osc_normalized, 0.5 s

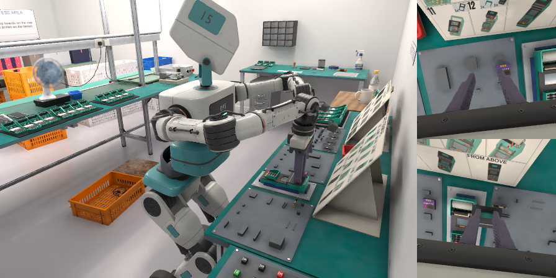R 483 -82 852, 0 8 -100, -2 -100 -8, 27. L 459 162 830, 17 0 -98, -1 -100 0, 52. Base. Camera 659 -983 1361, -47 79 -39, 87 50 -3

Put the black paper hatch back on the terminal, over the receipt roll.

[-0.024, 0.406, -0.070, 0.033, 0.002, 0.000, 0.99, 0.000, 0.000, 0.000, 0.000, 0.000, 0.000, 0.18, 0.000, 0.000, 0.000]
